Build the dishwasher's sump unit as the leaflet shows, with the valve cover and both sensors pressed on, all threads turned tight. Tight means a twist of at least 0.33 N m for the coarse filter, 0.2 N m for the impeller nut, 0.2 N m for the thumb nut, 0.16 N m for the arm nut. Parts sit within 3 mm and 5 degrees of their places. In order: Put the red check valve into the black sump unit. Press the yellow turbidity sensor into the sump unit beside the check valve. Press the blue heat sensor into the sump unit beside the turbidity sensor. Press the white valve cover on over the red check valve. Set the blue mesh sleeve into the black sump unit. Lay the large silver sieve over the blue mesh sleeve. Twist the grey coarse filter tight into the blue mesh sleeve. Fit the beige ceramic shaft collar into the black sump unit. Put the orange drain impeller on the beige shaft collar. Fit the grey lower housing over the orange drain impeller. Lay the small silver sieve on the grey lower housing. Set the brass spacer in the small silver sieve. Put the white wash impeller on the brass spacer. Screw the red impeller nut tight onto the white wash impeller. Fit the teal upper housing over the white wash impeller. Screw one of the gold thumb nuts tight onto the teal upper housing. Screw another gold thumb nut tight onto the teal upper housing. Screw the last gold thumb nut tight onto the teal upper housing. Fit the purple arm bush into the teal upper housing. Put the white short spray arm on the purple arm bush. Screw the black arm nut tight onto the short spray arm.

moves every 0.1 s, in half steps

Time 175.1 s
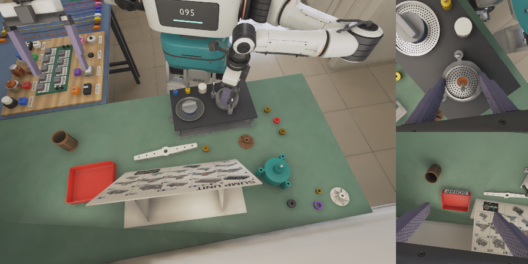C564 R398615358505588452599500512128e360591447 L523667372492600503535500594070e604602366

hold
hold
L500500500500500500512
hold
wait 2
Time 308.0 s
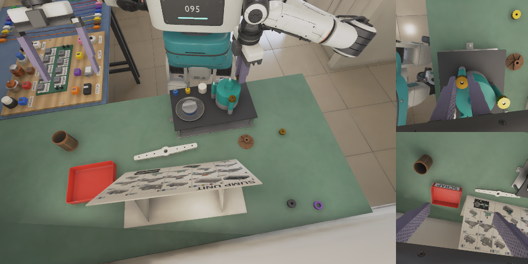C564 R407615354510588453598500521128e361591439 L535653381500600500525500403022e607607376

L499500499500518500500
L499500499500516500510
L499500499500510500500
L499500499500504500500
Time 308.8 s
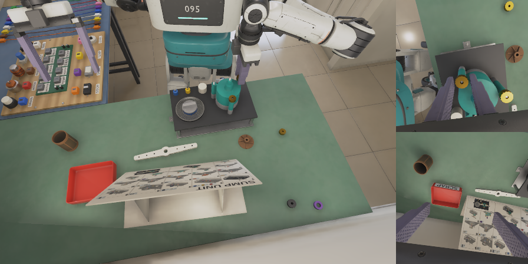C564 R407615354510588453598500521128e361591439 L535653380500600500513500401032e607608375

hold
L500500500500456500500
L500500500500410500500e506484506
L500500500500394500500
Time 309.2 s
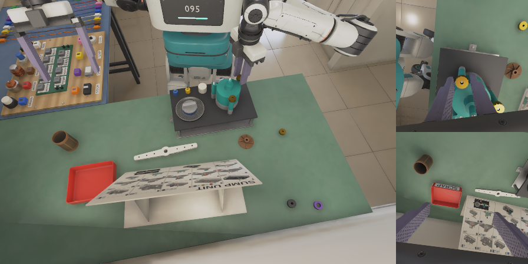C564 R407615354510588453598500521128e361591439 L535653380500600500553500415032e607607376

L500500500500394500500
L500500500500394500500e504478507
L500500500500394500500
L500500500500392500500
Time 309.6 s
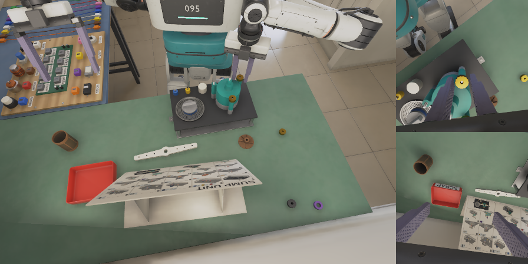C564 R407615354510588453598500520128e361591439 L535653380500600499598500479032e608603377

L499500501501392501500
L500500500501394501500e504480510
L500500500500394500500
L500500500500392500500
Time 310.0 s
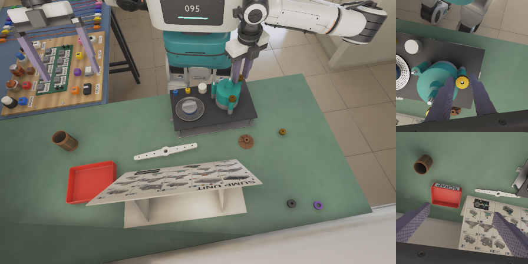C564 R407615354510588453598500521128e361591439 L535653380500600500582500557032e609599379

L500500500500392500500
L500500500500394500500
L500498500499394501500e504482510
L500500500500394500500
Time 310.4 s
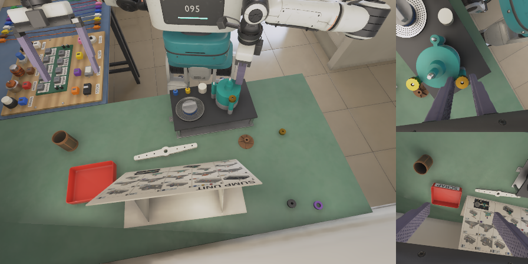C564 R407615354510588453598500521128e361591439 L535653380500600500516500599032e609596380

L500500500500394500500
L500500500500392500500e503482509
L500500500500392500500
L500500500499394501500
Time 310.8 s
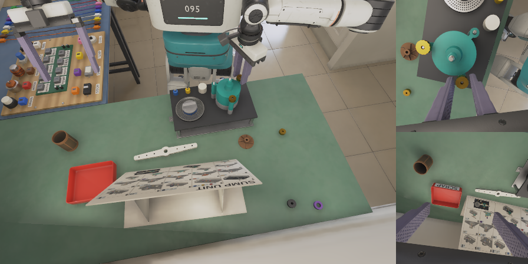C564 R407615354510588453598500521128e361591439 L535653380500600500439500580032e610593381

L500500500499394501500
L500500500500392500500e500480508
L500500500500392500500
L500500500500394500500
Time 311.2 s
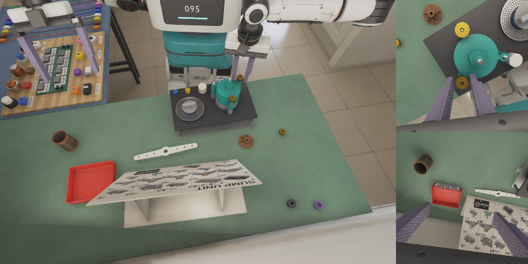C564 R407615354510588453598500521128e361591439 L535653380500600500401500511032e610589383

L500500500500394500500
L500500500500394500500e500480508
L500500500500396500500
L499500501500416500500
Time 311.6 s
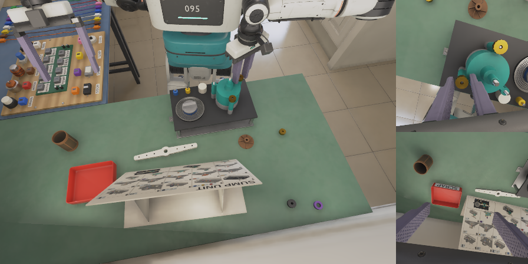C564 R407615354510588453598500521128e361591439 L535653381500600500421500438032e610586385

L500500500500440500480
L500500500500464500500
L500500500500482500500
L500500500500492500500
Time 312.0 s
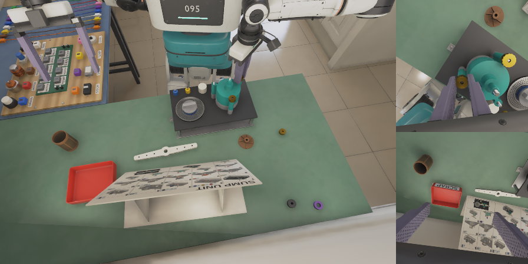C564 R407615354510588453598500521128e361591439 L535653381500600500439500421023e610585385

hold
hold
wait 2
L500500500500546500500
L500500500500590500500e501510496
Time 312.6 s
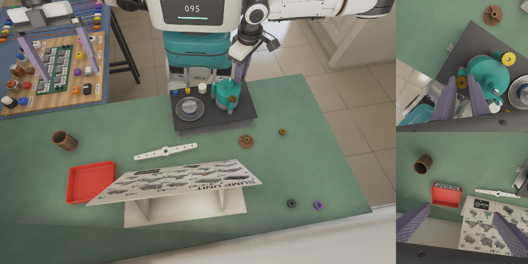C564 R407615354510588453598500521128e361591439 L535653381500600500429500430022e610585385

L500500500500606500500
L500500500500608500500
L500500500500608500500
L499500499500606500500e500512494
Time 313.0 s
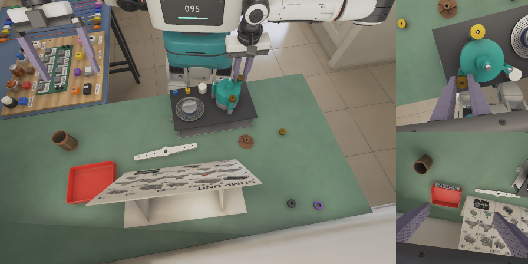C564 R407615354510588453598500521128e361591439 L535653381500600500400500503022e610589383

L499500499500606500500
L499500499500608500500
L499500499500608500500
L499500499500606500500e499512493
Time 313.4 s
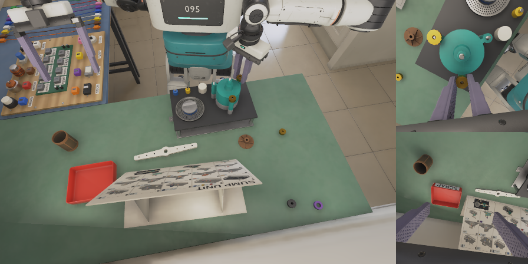C564 R408615354510588453598500521128e361591439 L535654381500600500433500574022e610593382

L499500499500606500500
L499500499500608500500
L499500499500608500500
L499500499500606500500e497512494
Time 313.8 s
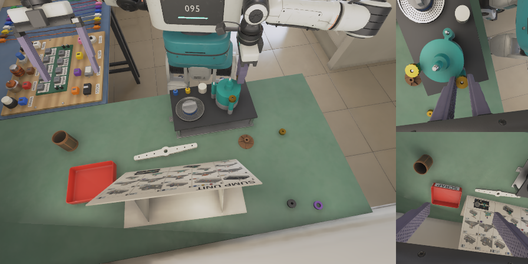C564 R407615354510588453598500521128e361591439 L535654380500600500507500600022e609596380

L499500499500606500500
L499500499500608500500
L499500501500608500500e497510494
L499500501500606500500
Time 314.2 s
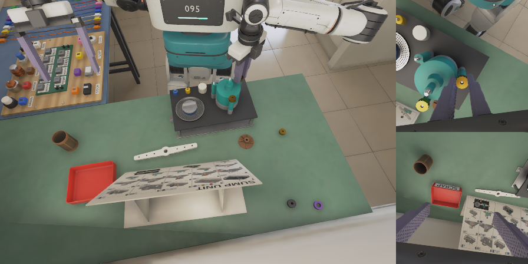C564 R407615354510588453598500521128e361591439 L535654380500600500577500564022e609599379

L499500501500608500500
L500500500500608500500
L500500500500606500500e499514496
L500500500500606500500
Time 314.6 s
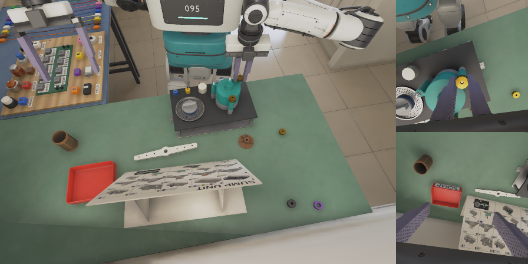C564 R407615354510588453598500520128e361591439 L535654380500600500599500488022e608602378

L500500500500608500500
L500500500500608500500
L500500500500608500500e496510496
L500500500500604500500
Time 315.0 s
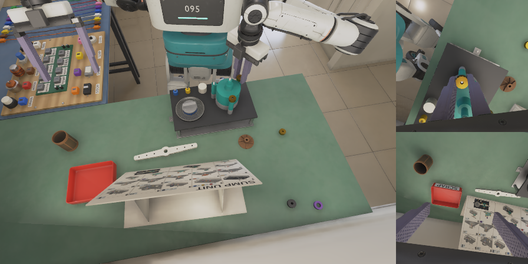C564 R407615354510588453598500521128e361591439 L535654380500600500560500420022e607606376

L500500500500584500500
L500500500500560500510
L500500500500536500500
L500500500500518500500
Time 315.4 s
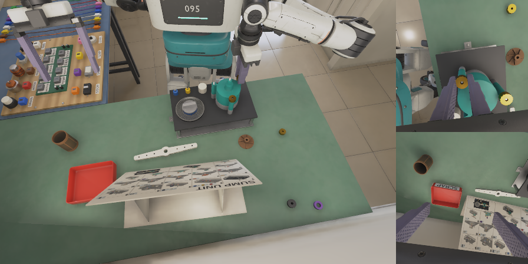C564 R407615354510588453598500521128e361591439 L535654380500600500516500401026e607608375

L500500500500508500500
hold
hold
hold
hold
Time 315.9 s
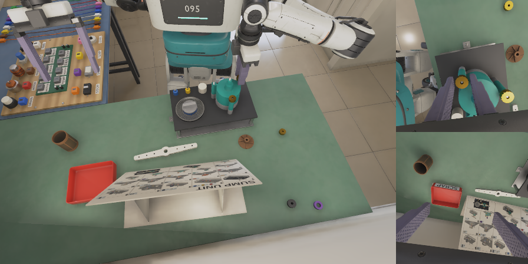C564 R407615354510588453598500521128e361591439 L535654380500600500512500401032e607608375

L500500500500454500500
L500500500500410500500e503482506
L500498500500394500500
L500498500500394500500
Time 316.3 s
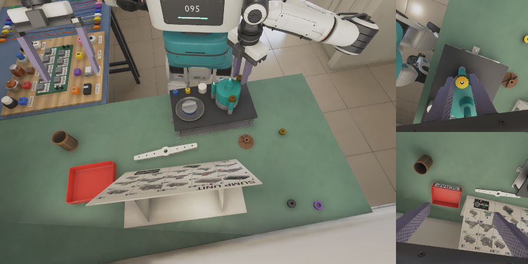C564 R407615354510588453598500521128e361591439 L535653380500600500569500427032e607606376

L500500500500392500500e507482507
L500500500500392500500
L500500500500394500500
L500500500500394500500
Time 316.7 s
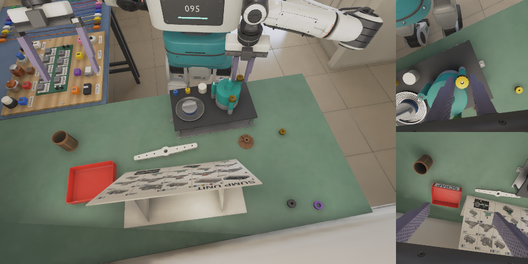C564 R407615354510588453598500521128e361591439 L535654380500600500600500499032e608602377

L500500500500392500500e507484507
L500500500500392500500
L500500500499394501500
L500500500499394501500e507482510
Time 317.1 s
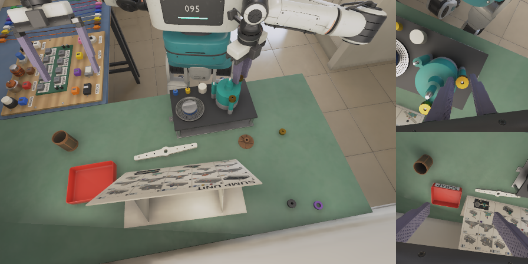C564 R407615354510588453598500521128e361591439 L535654380500600499569500572032e609599379

L500500500500394500500
L499500501501394501500
L500500500501392501500e504484510
L500500500500392500500
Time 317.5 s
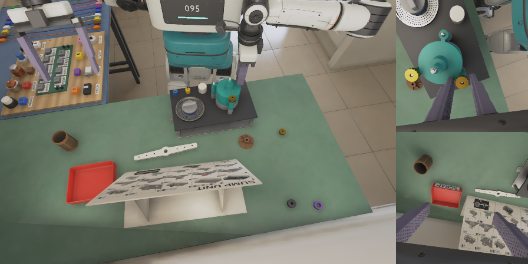C564 R407615354510588453598500521128e361591439 L535654380500600500496500600032e610595380

L500500500500394500500
L500500500500394500500
L500500500500392500500e501480510
L500500500500392500500
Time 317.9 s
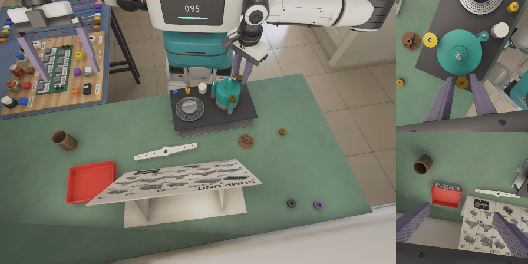C564 R407615354510588453598500521128e361591439 L535654381500600500425500566032e610592382

L500498500500394500500
L500500500500394500500
L500500500500394500500e497480508
L500500500500394500500
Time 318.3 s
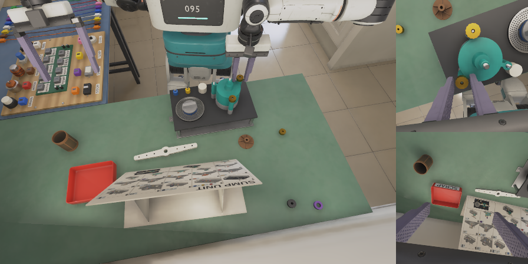C564 R407615354510588453598500521128e361591439 L535654380500600500400500491032e610589384

L500500500500392500500
L500500500500396500500
L500500500500416500500
L500500500500440500480e496484507
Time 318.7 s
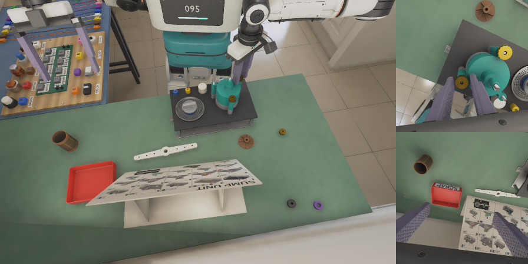C564 R407615354510588453598500521128e361591439 L535654380499600500429500430032e610586385

L500500500500464500500
L500500500500482500500
L500500500
L500500500500498500500
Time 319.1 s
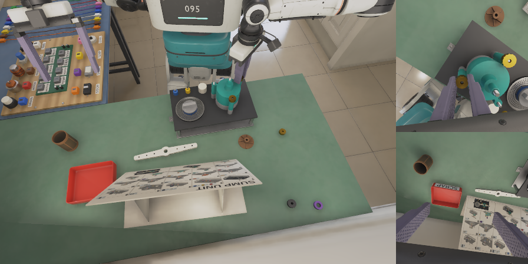C564 R407615354510588453598500521128e361591439 L535654381500600500439500421022e610584386

hold
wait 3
L500500500500546500500
L500500500500590500500
L500500500500606500500
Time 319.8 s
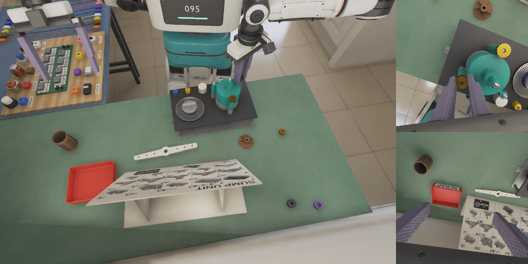C564 R407615354510588453598500521128e361591439 L535654381500600500416500445022e610586385

L500500500500606500500
L499500499500606500500e499510493
L499500499500606500500
L499500499500608500500
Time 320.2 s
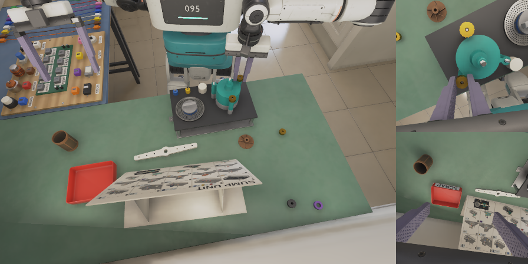C564 R408615354510588453598500521128e361591439 L535654381500600500402500522022e610589383

L499500499500608500500
L499500499500606500500e500510494
L499500499499606501500
L499500499499608501500
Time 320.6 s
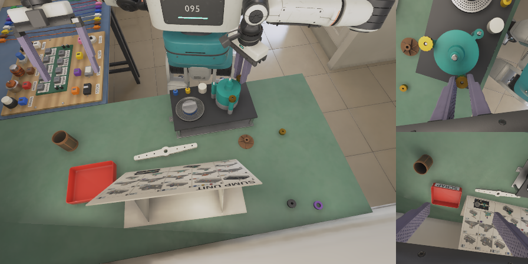C564 R407615354510588453598500521128e361591439 L535654381500600500449500586022e610593382

L499500499500608500500
L499500499500608500500
L499500499500606500500e500512494
L499500499500606500500
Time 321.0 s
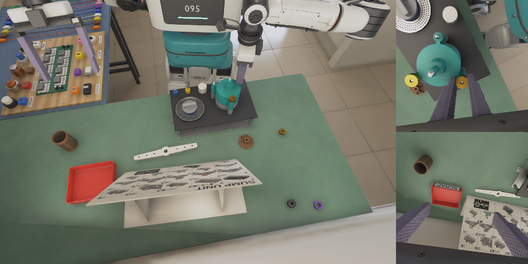C564 R407615354510588453598500521128e361591439 L535654380500600500527500596022e609596380

L499500499500608500500
L500500500500608500500e499512496
L499500501500604500500
L499500501500584500500
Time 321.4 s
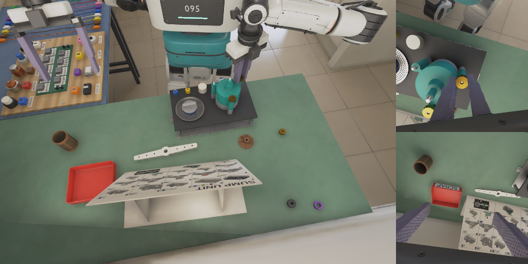C564 R407615354510588453598500521128e361591439 L535654380500600500588500548022e609599379

L500500500500564500500
L500500500500556500500
L500500500500556500500
L500500500500556500500
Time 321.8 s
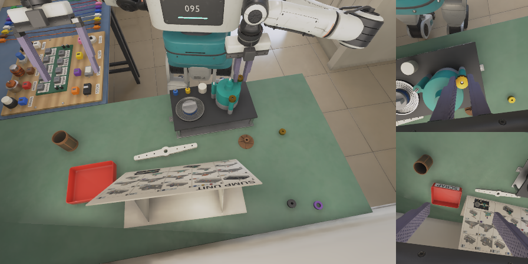C564 R407615354510588453598500521128e361591439 L535654380500600500600500504022e608602378

L500500500500554500500e500502500
L500500500500554500500
L500500500500554500500
L500500500500556500500
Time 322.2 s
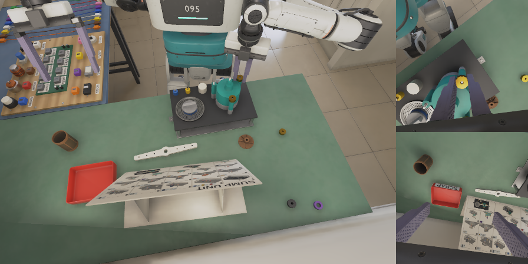C564 R407615354510588453598500521128e361591439 L535654380500600500593500464022e608603377

L500500500500554500500
L500500500500542500500
L500500500500530500500
L500500500500494500500
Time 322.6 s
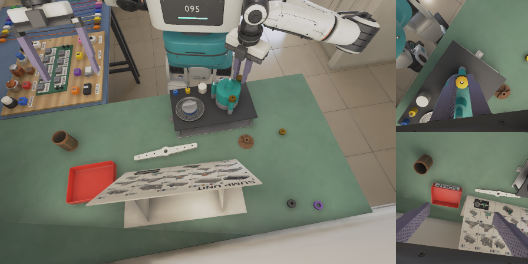C564 R407615354510588453598500521128e361591439 L535654380500600500579500439023e608605377

hold
hold
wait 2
L500500500500498500513
hold
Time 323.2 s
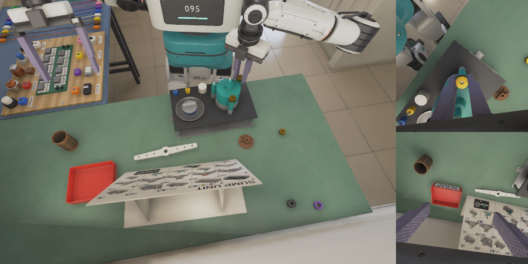C564 R407615354510588453598500521128e361591439 L535654380500600500583500444022e608605377

hold
hold
hold
hold
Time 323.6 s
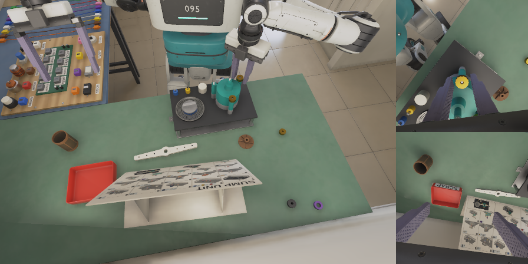C564 R407615354510588453598500521128e361591439 L535654380500600500583500444035e608605377

L503478497500498500500
L510458493500494500500
L528458478500476500500e524468530
L550470459500458500503e543476550
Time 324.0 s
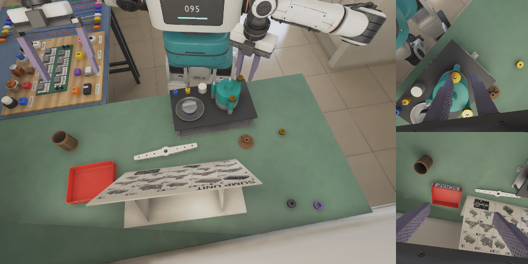C564 R407615354510588453598500521128e361591439 L539646377500600500590500456035e610601380

L564492448500448500500e548500554
L571514441500442500504
L573528440500440500500
L574530441499440499500
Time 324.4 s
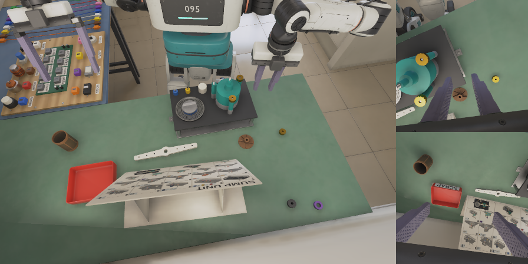C564 R407615354510588453598500521128e361591439 L555650364499600500600501498039e620604391

L574530441499440499500
L573532440499440499503
L573538440499442499500
L570544443499444499500
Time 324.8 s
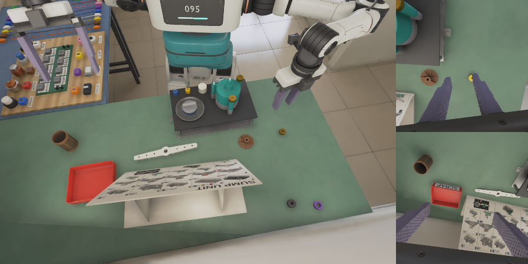C564 R407615354510588453598500521128e361591439 L571657351499600500591500541042e625608399

L558562451500452500500
L546578461499462499500
L528584475499476499500
L513582487499488499500
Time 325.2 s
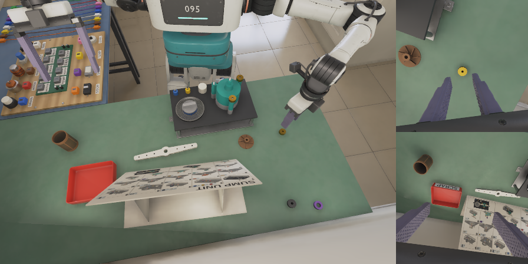C564 R407615354510588453598500521128e361591439 L579674344500600501578500563042e626612402

L504566496e503506503
L500546497
L499522499
L499508501
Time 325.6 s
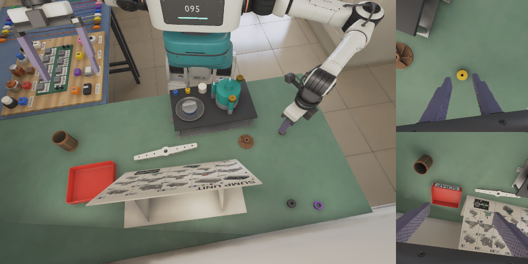C564 R407615354510588453598500521128e361591439 L580682344500600500578500563042e626613402

hold
hold
L499522501
L499542501499498501500
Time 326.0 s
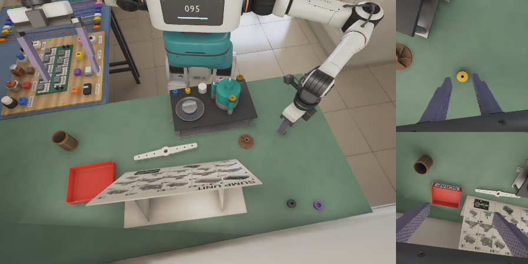C564 R407615354510588453598500521128e361591439 L579686344500600500577500563042e627614402

L501548501
L501542501
L500526500
hold
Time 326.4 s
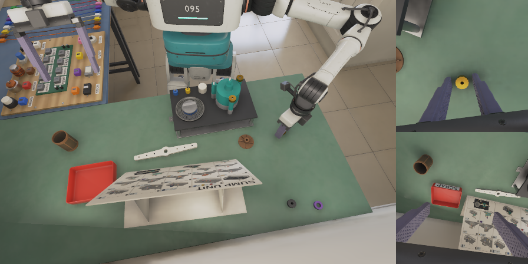C564 R407615354510588453598500521128e361591439 L580693344500600500577501564042e627616402

hold
L500498500500500500470
hold
hold
hold
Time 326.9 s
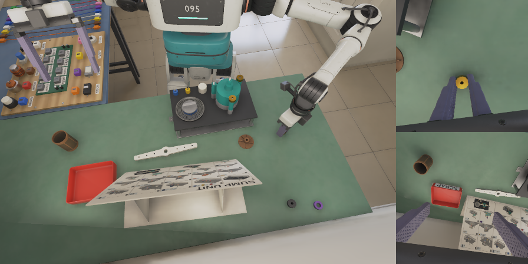C564 R407615354510588453598500521128e361591439 L580693344500600500577501564023e627616402

hold
hold
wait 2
L500478500
L500452500
